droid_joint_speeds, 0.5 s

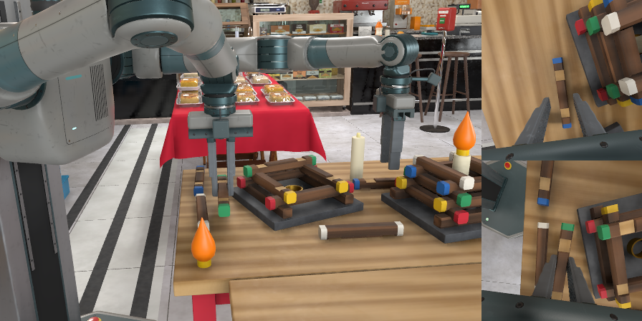R joints 109 19 -110 123 -82 69 -10, 454 -34 857, 0 0 -100, 94 33 0, 21. L joints 89 19 -84 50 85 -94 48, 797 209 867, 0 0 -100, 31 -95 0, 46. Torso joints 594. Base. Camera 746 -917 1213, -26 92 -30, 96 27 -2

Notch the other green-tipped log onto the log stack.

[0.09, -0.01, -0.02, -0.55, 0.26, 0.12, 0.42, 1.00, 0.00, 0.00, 0.00, 0.00, 0.00, 0.00, 0.00, 0.64, 0.003, 0.000, 0.000, 0.000]
